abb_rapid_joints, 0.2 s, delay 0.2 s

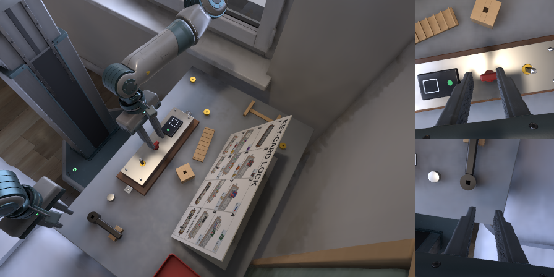R joints 39 65 -90 124 -137 66 -112, 328 -346 107, -1 0 -100, 2 -100 0, 30. L joints 45 16 -99 111 27 -90 98, 393 -10 97, 25 -1 -97, -3 -100 0, 38. Torso joints 888. Base. Camera 704 -260 852, -20 41 -89, 85 52 5
T_ROB_R: MoveAbsJ [39.1,65.4,-90.4,124.1,-136.6,65.9,-111.8], vmax, fine, tool0;
T_ROB_R: g_MoveTo 30.0;
T_ROB_L: MoveAbsJ [44.7,16.3,-99.2,111.4,26.9,-89.8,98.5], vmax, fine, tool0;
T_ROB_L: g_MoveTo 37.9;
Set_torso [888.0];
Set_base [0.0,0.0,0.0];

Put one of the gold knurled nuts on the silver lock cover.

T_ROB_R: MoveAbsJ [39.0,65.6,-90.4,124.2,-136.6,65.9,-111.8], vmax, fine, tool0;
T_ROB_L: MoveAbsJ [56.4,32.7,-105.0,115.4,42.0,-71.9,63.9], vmax, fine, tool0;
T_ROB_L: g_MoveTo 42.9;
Set_torso [887.2];
Set_base [0.1,0.0,0.0];
